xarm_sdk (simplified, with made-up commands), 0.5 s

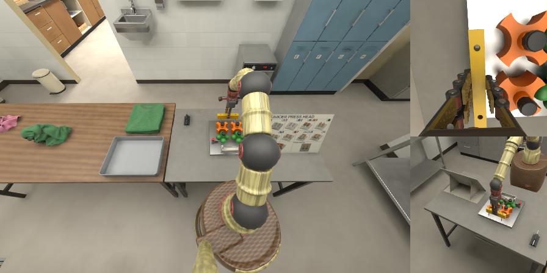R 668 -286 915, 1 1 -100, -94 35 0, 21. Base. Camera 44 161 1739, 51 -20 -84, -37 -93 0
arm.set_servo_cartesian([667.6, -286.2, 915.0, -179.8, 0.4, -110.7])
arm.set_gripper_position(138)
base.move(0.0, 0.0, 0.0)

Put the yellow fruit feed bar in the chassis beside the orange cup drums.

arm.set_servo_cartesian([664.7, -288.0, 910.3, -180.0, 0.1, -110.7])
arm.set_gripper_position(77)
base.move(0.0, 0.2, 0.0)
